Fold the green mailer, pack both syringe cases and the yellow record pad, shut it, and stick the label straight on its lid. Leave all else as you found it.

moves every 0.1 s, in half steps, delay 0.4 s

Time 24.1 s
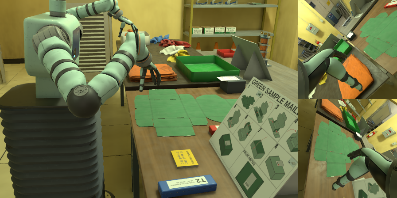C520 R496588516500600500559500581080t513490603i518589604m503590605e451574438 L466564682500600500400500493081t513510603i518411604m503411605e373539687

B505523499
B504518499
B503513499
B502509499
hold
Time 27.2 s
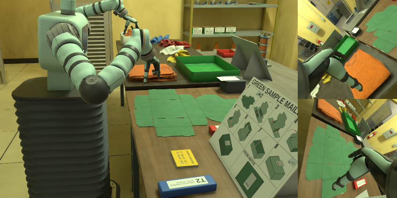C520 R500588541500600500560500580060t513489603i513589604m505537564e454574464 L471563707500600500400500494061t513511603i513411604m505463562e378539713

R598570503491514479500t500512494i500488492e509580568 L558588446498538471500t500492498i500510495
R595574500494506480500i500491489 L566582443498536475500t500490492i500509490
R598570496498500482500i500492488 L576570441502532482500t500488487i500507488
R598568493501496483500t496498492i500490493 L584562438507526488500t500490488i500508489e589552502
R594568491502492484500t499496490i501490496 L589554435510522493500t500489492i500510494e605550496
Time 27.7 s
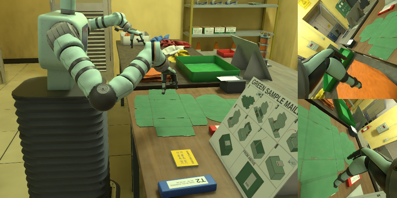C520 R522602542512599493570497571048t512497603i513578605m505537562e458583473 L483584696521598496405521521051t513505604i513419606m505463562e380556713

R582566490502490489500t499499488i500498499 L592546433511520495500t500493498i500503499e611548487
R554560491502494492500t500506492i500497500 L591542431512516500500t500495500i501505498m500500499e615550475
R526554495501498494500t501511495i500498500 L592540428513514501500t500499499i500503499m499500500e616550462
R508550497501498494500t500502500i501497499 L592538426514514500500t500497499i500505499m499500500e614546452
R501544497t500506500i502490497m500500498 L590538425514512500500m500500501e610540442
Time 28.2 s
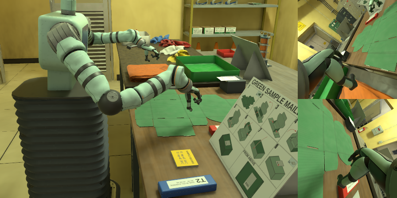C520 R549622541524597493567488573030t513507597i514563592m505537562e462593487 L507603679530595494417529547027t513488591i513434592m505463562e401573713

R498528497t500503499i500499500m500500501 L588542423513510501500i500504499m501500500e604536432
Ri499502501m500500501 L584546424513508501500t501490498i502511496m501500498
R497498499t501504497i500499500m500500501 L572548431512508500500t501500500i500501500m501500500
Rt500501499i499502500 L557550444510506501500i499497501m500500501
Ri500502500 L532548465t500504501
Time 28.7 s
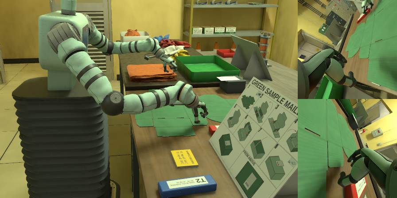C520 R555636541528596495565485575019t513515592i515557590m505537561e463596492 L532616660528596502423521561020t513483590i514439592m505463562e433585702

L513544484
L504542495i500499500
L500538500502500499500
L497522499
hold
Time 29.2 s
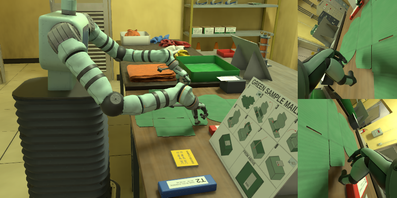C520 R555637541528596495565485575017t514518590i514560591m505537562e463596493 L548630646526596508426515566018t514482590i514440591m506463563e452591685

hold
hold
hold
R498496501
L496494501
R498496501
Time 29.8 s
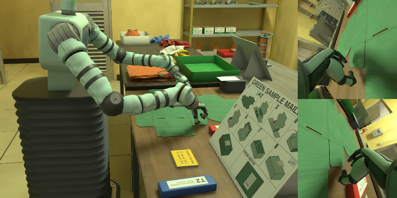C520 R555637541528596495565485575018t514518590i514561591m505537562e463596493 L548637645527596509426515566018t514482591i514439591m505463563e452593681

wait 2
R501510502 L502508499
R504522502 L504522499
R506526501 L505526497
R504524502 L504524495
R499512506 L503512493
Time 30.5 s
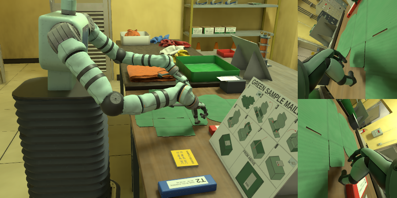C520 R555637541528596495565485575018t514518590i514561591m505537562e463596493 L548637645527596509426515566018t514482591i514439591m505463563e451593682

R497506509 L501506490
R500506514t502499501 L501506487
R500506514t503498502 L500506486t502501501
R500506514 L500506486
R499506513t504498502 L500506486t504501502
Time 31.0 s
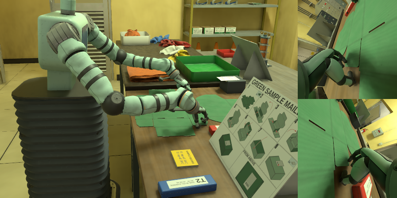C520 R556642542528596495565485575017t512519589i514561591m505537562e464597496 L549642645527596509426515566018t512482590i514439591m505463563e453594679

R498506508t505498502 Lt504502502
Lt505501502
Rt507499502 Lt506501501
Lt507501501
R498508504t508499502 L499508496
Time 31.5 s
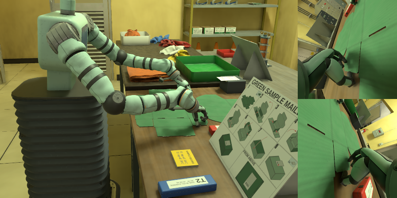C520 R556642545528596494565485575018t510518590i514561591m505537562e465597498 L550642641527596509426514566018t511482590i514439591m505463563e454595677

Rt509499502 Lt508501501
R498508504 L498506494t508500502
R498502504t510500501 L498500494t509500502
R496494505 L498494494
R496488505t510501501 L497488495t509499501
R494484506t509502500 L496484493
R495476508t507504499 L496478491t507496498
R496472512t506506498 L497472488t506494497
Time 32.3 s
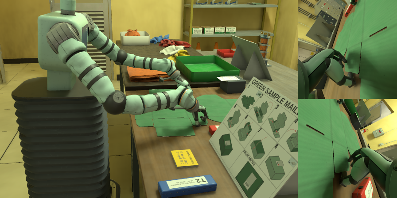C520 R556642545528596494564486575020t511516591i514561591m505537562e465597498 L550642641527596509427514567020t512484591i514439591m505463563e454595677

R495470515t505508497 L497470485t506493496
R496470517t505509496 L498470482t506492496
R496472519t506510496 L500470478t506491496
R497474521t506511495 L502474477t506490496
R499476524t507511496 L501476476
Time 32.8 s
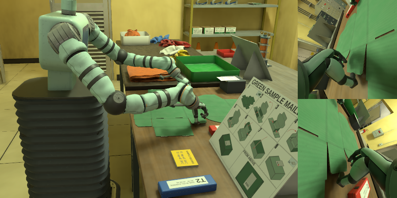C520 R556638546528596494564486575024t515512593i514561591m505537562e465597497 L550638641527596509427514567024t515487593i514439591m505463563e454594678

R500480522t507511496 L502482477t507490496
R503498508t507510497 L503498493t507490497
R503514491 L502514511
R504520476t505508498 L503520522t505493498
R503518472t504507499 L500518529t504494499
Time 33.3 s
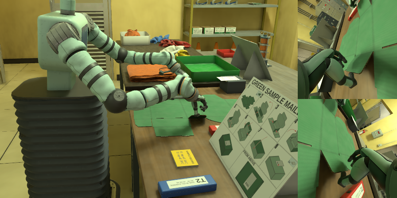C520 R555631548528596494564486575022t513514591i514561591m505537562e467595497 L550631638527596509427514567022t513486590i514439591m505463563e455592679

R501518468t502504500 L496518531t502496500
R498518468t497496503 L494516530t497503503
R496508479t495493503 L493508519t495506503
R496500493 L495502508t495506503
hold
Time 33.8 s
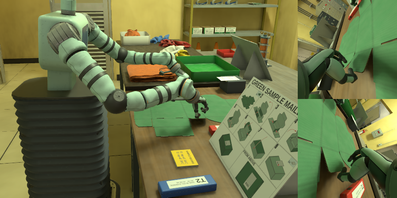C520 R556633545528596495565485575012t519524587i514561591m505537562e466595495 L550632641526596509427514566013t519477587i514439591m505463563e454592680

hold
hold
hold
R493512507502500503500 L494510487494502502500
R488526518505500504500 L494522476491504504500
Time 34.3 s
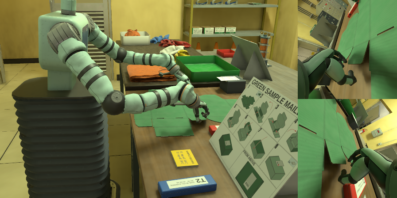C520 R556636541528596495565485575018t514518590i514561591m505537562e464595493 L550635646527596509426515566018t514481590i514439591m505463563e453592681

R491520520504500502500 L496516476
R496508519 L499506479498500501500
R496504519 L498502482
R496500519 L498498482498500501500
R495494515504498502500i500500501 L498482482490502507500
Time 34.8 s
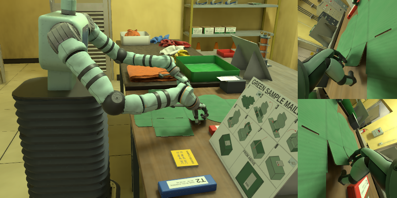C520 R555639543527596496565485574018t514518590i514561591m505537562e464596494 L549638643525597505427516567018t514482591i514439591m505463563e453593680

R498486508505498504500 L499464484480504510500t501500499
R499476510510498508500 L501460480478504510500
R499466513517496511500 L503462475479504511500
R496462517520496513500 L499464469487504509500
R496464519520496513500 L499468465
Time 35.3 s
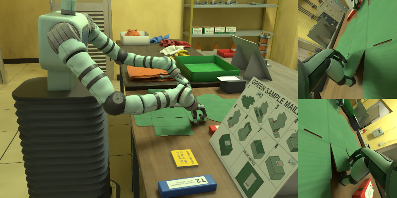C520 R555640547526597498565484575019t512517591i514561591m505537562e464597497 L549638638523597501427517567019t512483591i514439591m505463563e454593678

R496474512513498508500 L500474460
L500480457
R498496501 L500484457t501499500
L499488455
L500494452m500500499
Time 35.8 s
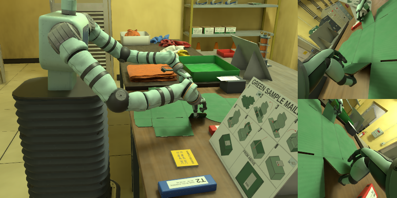C520 R554632552516598514564479574019t514517590i514561592m505537562e468594497 L550629630515598486428521566019t514483590i514439591m505463563e458590677

L500500452
L500510452
Rt501501500 L500520457m500501499
L500528464499498498500t504497499
Rt503502500 L499542469t507496499m499502499
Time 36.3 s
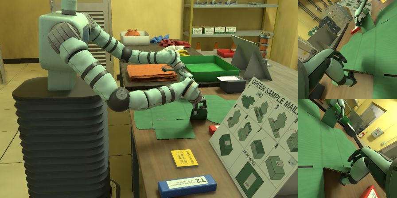C520 R554631552514598515564479574019t514517590i514561592m505537562e468594497 L550626618515598486428520566019t513483591i514439591m505463563e462590672

Rt504502500m500499500 L499552477
R503500505 L500562486t512493499m500503500
R505492518t505503499 L502570492t517492499m500505500
R507504503 L508504505498500501500t519494500i499498500m500508500
Rm499498500 L509500513t523494500m501510499
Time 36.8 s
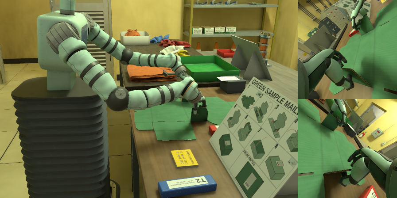C520 R554631552514598515564479574020t511517591i514561592m505537563e468593497 L551629607516598487429521567024t505486590i514439591m505459561e465591664

Rt505503499 Lt522493498m501508498
Rt506504499 L497512502493496500500t519491497i500499500m501507499
Lt519490496m501507498
Rm500499500 Lt519489496
Rt507505498 Lm500507497
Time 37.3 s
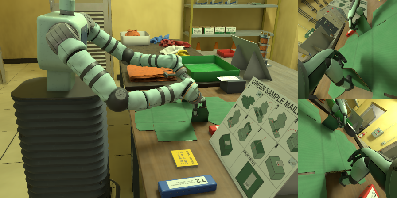C520 R554632552514598515564479574020t512516591i514561592m505537562e469593497 L551629604516598491430518569026t505488591i514437591m505461564e466590662

Rt508506498 Lt515494497i500502500m500505496
R501488504 Lt510493498i501504499m500502497
R502480503 Lt509486496i502511496m500501497
R505476504503500501500m500499500 Lt509478493i503516493m500501497
R506476506t508507498 L497514502t509478493i502514494m500501497
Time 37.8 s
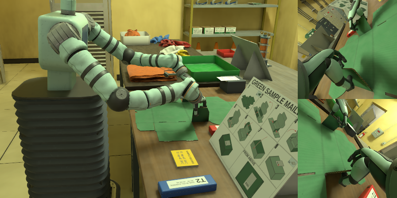C520 R554632552514598515564479574020t512516591i514561592m505537562e469593497 L552628605517598491431518570026t506488592i514437591m505463565e466590662

R502482518t508507497 L499510506491494501500t509496500i498492504m500502499
R499490532t508508497m500499500 L501506509489492502500t511495499i498488505
R499494539 L501502509488492503500t513495499i498488505m501505498
R497496540 L502498506487492502500t515494497m501506497
R494498535 L501494494t507497498m500502499
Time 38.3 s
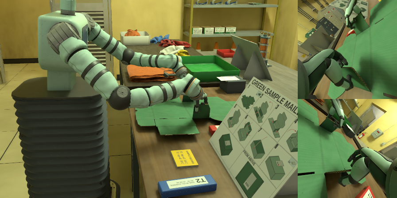C520 R555627552514598515564479574020t513516591i514561592m505537562e470592496 L551629604516598490430519569018t504486591i516452585m505458564e466591662

R492500532 L497498478m500501499
R494508530t501502499 L496508469t500501501
R495516532t500503499 L499516469t496502501
R495524532m500499501 L500524474
R496528534t503504498 L500530478
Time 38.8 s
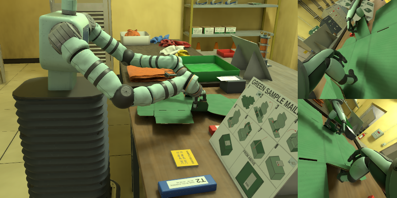C520 R555627561514598516564479574015t519521589i514561592m505536562e471592501 L552629604515598484426522564016t518480589i514439591m505464563e465592663

R495530529 L498530482t498501501
R493534526 L498528487
R495538522t509506498m500498501 L500530493
R495546522 L499528496
R496544517t512507498m500496503 L503518501
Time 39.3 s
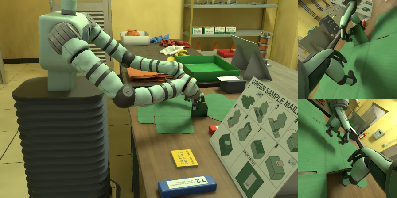C520 R555633568514598515564479574020t510517591i514561592m505538561e472594506 L553636596515597484426522564018t515482590i514439591m505464562e466593656

R499538513
Rt515508499m500493505
Rt516508499m500493506
Rt517508499m500492507 Lt501501501
hold
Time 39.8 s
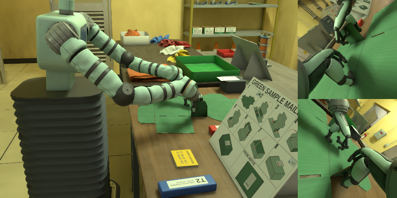C520 R554636570514598514563480575023t507516590i514561592m506542558e473593510 L552641594516597484426522564017t513482590i514439591m505464562e466593651

Rt518508500m499491508 L505506504t501502502
L505492508
R498534511506504501500m499491508 L509474518
Rt518509499m499491509 L516480542498504501500
R498532508 L519502566498508501500t500500499
R502518506506508501500 L520514563
R504502502506510501500t518510498 L517520548500504500500
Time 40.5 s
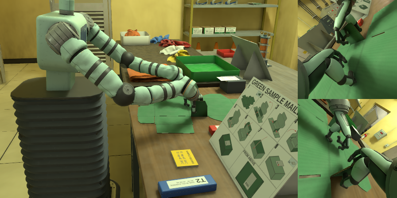C520 R554636570514598514562480576024t508514591i514561592m506541559e473594510 L552640594515598484426522564018t514482591i514439591m505464562e467593651

R508484497506512501500m498491508 L509526528500504500500t499499500
R508468495506512501500t517511497 L500528512
R507458496506512501500m498491506 L494530506
R508456502504512502500m499494504 Lt496501502
R508464516m499494502 Lt496502503
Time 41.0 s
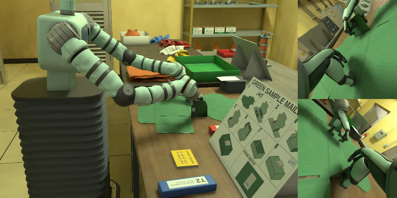C520 R555635570514598514563480575025t510513592i514561592m506541560e473594509 L556641607514597483429522567018t515482590i514439591m505464562e468591656

R506478532t511514495m499494500
R505490544m499495499 Lt496503504
R504496550t513517493m499495497 Lt495504504
R503504553m499496495 Lt495504505
R503510556t518521492m500496494
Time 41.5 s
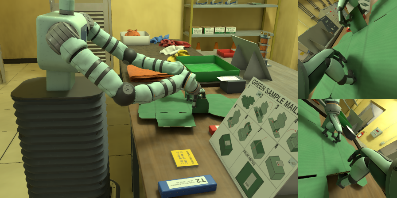C520 R556627569515598515567479571026t514509594i514561592m504535570e474592508 L557640609513598484429520567016t516480588i514439591m505464562e469589655

R502518554t521522491 Lt497505505
R498522552t521523491m500495490 Lt498505505
R496526545t523523490 Lt499505505
R499536539t527524490m500493484 Lt501507506
R503544534t526524490m501491482 Lt502508506
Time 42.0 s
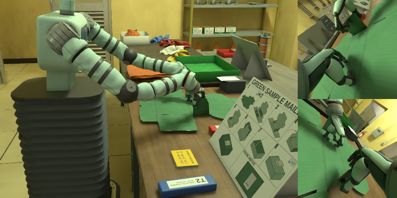C520 R557630577515598513567480572034t503502595i514562592m504537574e476591515 L557641608513598485429520567017t512481589i514439591m505464562e469589655

R505552530t530523489m501491479 Lt504510506
R505548523m501490476 Lt505512506
R511508502499500503500t532522490i499504499m502491473 L511508502499500503500t506514505
R511506502501500502500t533519490i499506499m502491472 Lt508515505
Rm501494475 L505512504t507514503
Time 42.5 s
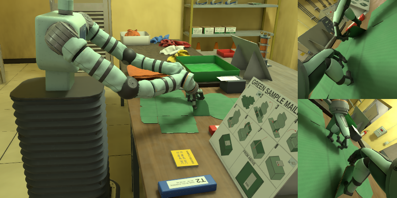C520 R556634583514599509567484572037t494502593i514562592m504542581e477590521 L556641608514598484429521568013t509477589i514439591m505464562e469589654

Rm501495477 L493514504
R493512526t528515490m501496477 Lt506508502
Rm501496477
Rt528515490 Lt506507502
Rt529514492i500503502m500496478 Lt507506502
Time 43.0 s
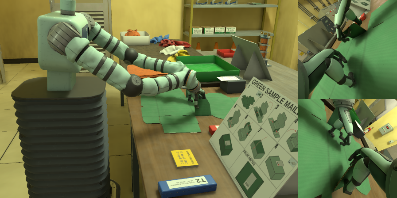C520 R558634580511599500568493573034t498506592i513567591m505540573e479588522 L559641609513598485429520568020t513484592i514439591m505464562e470588655

R494510528t532511500i500508508 L493516504
R495508525t536509506i500510511 L493518504t507505502
R495508522t537508506i500507508m500497480
R495510515t537510505m499500488 L494518502t506505502
R493510504t538513504m499500492 Lt504506502
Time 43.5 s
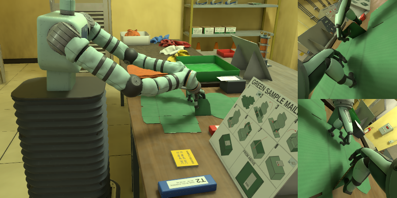C520 R558634580511599500567493573034t498507591i513568591m505540570e479588522 L558641608513598484429520568021t513485591i514439591m505464562e470589655

R493508500t538514503m499499494 L492516498499500498500t503506502
R492510498m500498498 Lt502506501
R498498494t517507497m501498508 Lt501506502
R500480488t493493501m500499512
R500460486t484489502m500500512 Lt501506501
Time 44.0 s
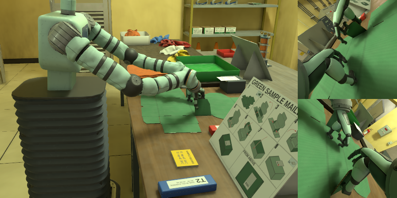C520 R558633582512599503566490574048t499498597i513578602m505539549e479588521 L558641610513598484429520568018t516482590i514439591m505464562e470589655

R501450483t482489502m500501508 Lt501506501
R502450482t485495500i500499499m500501506 Lt500506501
R508466471507498500500t491502494i500495494
R515488457515496497500t494505493i500494493 Lt501506500
R519498449519496497500t498510491i500491491 Lt501506500
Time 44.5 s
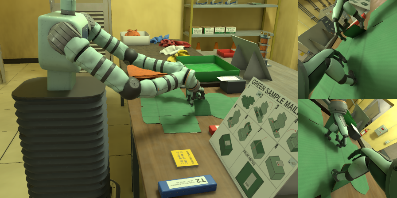C520 R557630580513599507568486572038t528506601i513578602m505536557e477590517 L558641609513598484429521568018t515482590i514439591m505464562e469589655

R519502449519496497500t500511493i501489494 Lt501507500
R513500465512496497500t501510496i501490497
Rt500503500i500497499m500500499
R500500500t500499500i500499500 Lt502507501
R499500503500500500500t500502500i500499500
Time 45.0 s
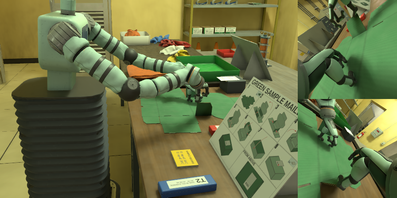C520 R560622570514598517566478572034t513507595i513571595m505537563e477589510 L558641609513598484429521568019t514483589i514439591m505464562e470589655

Rt500508498i501490497m500500499 Lt503508500
Rt501516495i503483493m500500497
Rt500498499i500501500m500500499
Rt500496501i499506503m500500501 Lt503508500
R500500500i498510504
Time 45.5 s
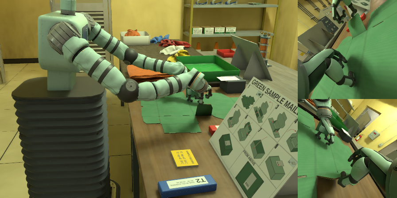C520 R562622566515596522565473571023t513514591i514563592m505537562e476589508 L558641609513598484429521568019t514483589i514439591m505464562e470589655

Rt500498501
Rm500500501
R499498503 Lt503508500
hold
R500500493498500501500
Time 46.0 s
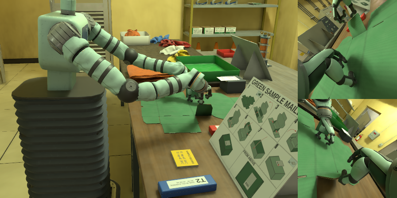C520 R562623566515596522565473571016t514519590i514559591m505537561e476589508 L558641609513598484429521568020t515484589i514439591m505464562e470589655

R501500468491500501500
R503504457487498502500
R502516477491498504500
R501524502497500502500
R499524513
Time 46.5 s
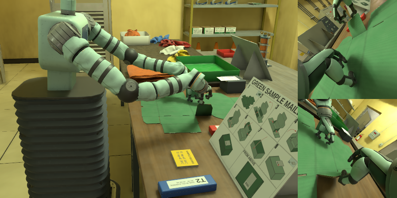C520 R563623564515597521565474572018t514518590i514561592m505537562e476589508 L558641609513598484429521568020t515484590i514439591m505464562e470589655

R497516521
R496498538
R496488553
R497490554
R495494551
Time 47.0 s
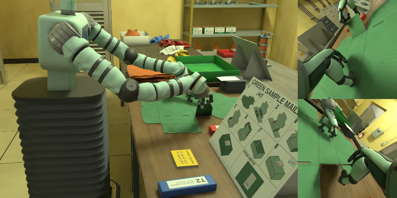C520 R563628561513598516565479573018t514518590i514561592m505537562e477589507 L559641609513598484429521568020t515484590i514439591m505464562e470589655

R496496548
R497502550m500500501
R497514547
R497524543
R497528535
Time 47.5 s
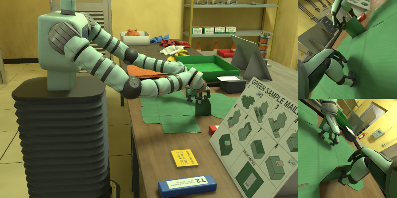C520 R562627574513598516565479574018t514518590i514561592m505536562e478588514 L558641609513598484429521568020t515484590i514439591m505464562e470589655

R497530528
R497532521
R497530514
R499528510
R499522506
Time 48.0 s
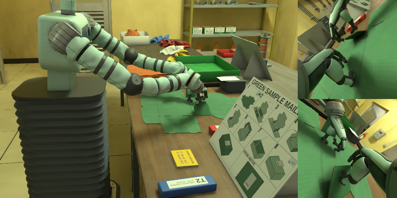C520 R562632585513598516565479574018t514518590i514561592m505536563e479588523 L558641609513598484429521568020t515484590i514439591m505464562e470589655

R498510504
hold
hold
R499510503t501499502 L494484502
R499512503t501498502 L495452508
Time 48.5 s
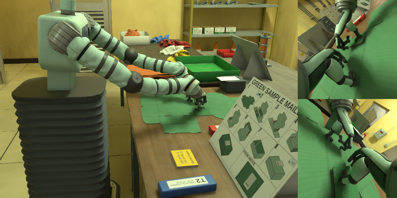C520 R561639588514598516565479573017t513518589i514561592m505536563e479587529 L558641609514598484429521568019t514484590i514439591m505464562e470589655

R497512502t501498503 L502426525499496498500t500499500
L504420543501496497500t497494500
L503430553501498497500t497493500
Rt501497504 L502448558499498498500
L500476562t499497500
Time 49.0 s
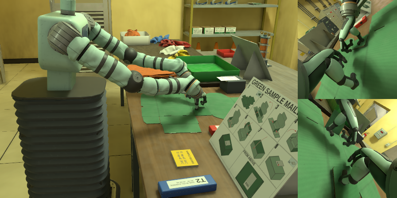C520 R562639588513598515565480574017t514519589i514561592m505536563e480587530 L558636610513598484429521568026t517490591i514439591m505464562e469589658

L497498564
Rt502497505 L498508566
L497510562
L498506537
Rt502497504
